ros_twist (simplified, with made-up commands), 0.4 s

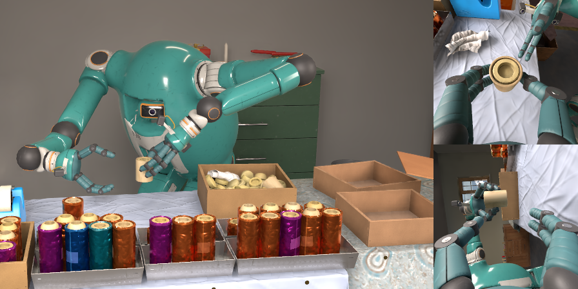R 528 176 89, -38 92 -9, 4 -8 -100, 78, tips 0 -47 145, 12 48 146, -12 48 147. L 496 282 113, 56 -51 -66, -67 -74 0, 39, tips 0 28 145, 12 -27 146, -12 -28 146. Camera 1896 1409 644, -81 -52 -25, -55 84 2

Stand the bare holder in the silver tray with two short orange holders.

right_twist: {linear: {x: 0.000, y: -0.002, z: 0.000}, angular: {x: 0.00, y: 0.00, z: 0.00}}
right_gripper: {position: 0.078}
right_thumb: {thumb_x: 0.000, thumb_y: 0.000, thumb_z: 0.000}
right_index: {index_x: 0.000, index_y: 0.000, index_z: 0.000}
right_middle: {middle_x: 0.000, middle_y: 0.000, middle_z: 0.000}
left_twist: {linear: {x: 0.000, y: 0.150, z: 0.054}, angular: {x: 0.00, y: 0.00, z: 0.62}}
left_gripper: {position: 0.024}
left_thumb: {thumb_x: 0.000, thumb_y: 0.000, thumb_z: 0.000}
left_index: {index_x: 0.000, index_y: 0.000, index_z: 0.000}
left_middle: {middle_x: 0.000, middle_y: 0.000, middle_z: 0.000}
